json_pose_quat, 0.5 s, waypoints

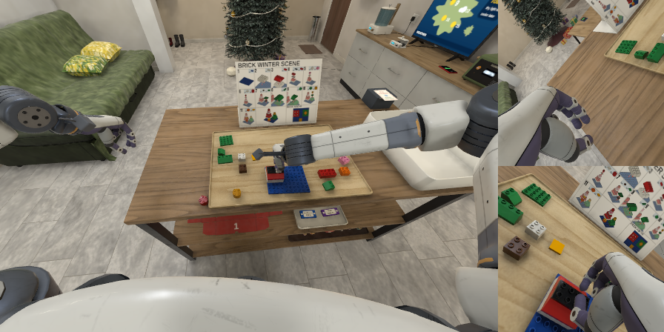R 528 -63 869, 0 0 -100, 99 15 0, 0, tips 18 36 105, 19 58 107, 7 44 66, -10 41 59, -21 40 53. L 469 430 990, 0 0 -100, -99 17 0, 16, tips 15 -31 124, 24 -62 126, 6 -62 125, -10 -40 66, -22 -39 60. Base. Head 5 51. Camera 126 7 1365, 62 6 -78, 9 -100 0
{"right": {"position": [0.528, -0.063, 0.869], "rotation": [0.001, 0.652, 0.758, 0.000], "gripper": 0.000, "thumb": [0.018, 0.036, 0.105], "index": [0.019, 0.058, 0.107], "middle": [0.007, 0.044, 0.066], "ring": [-0.010, 0.041, 0.059], "little": [-0.021, 0.040, 0.053]}, "left": {"position": [0.469, 0.430, 0.990], "rotation": [0.000, 0.644, -0.765, 0.002], "gripper": 0.016, "thumb": [0.015, -0.031, 0.124], "index": [0.024, -0.062, 0.126], "middle": [0.006, -0.062, 0.125], "ring": [-0.010, -0.040, 0.066], "little": [-0.022, -0.039, 0.060]}, "base": [0.000, 0.000, 0.000], "head": [0.088, 0.896]}

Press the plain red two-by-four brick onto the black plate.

{"right": {"position": [0.527, -0.064, 0.874], "rotation": [0.002, 0.652, 0.758, -0.001], "gripper": 0.004, "thumb": [0.017, 0.033, 0.107], "index": [0.018, 0.062, 0.109], "middle": [0.007, 0.043, 0.074], "ring": [-0.010, 0.041, 0.064], "little": [-0.021, 0.039, 0.058]}, "left": {"position": [0.469, 0.430, 0.991], "gripper": 0.015, "thumb": [0.015, -0.032, 0.124], "middle": [0.006, -0.063, 0.126], "little": [-0.021, -0.039, 0.060]}}
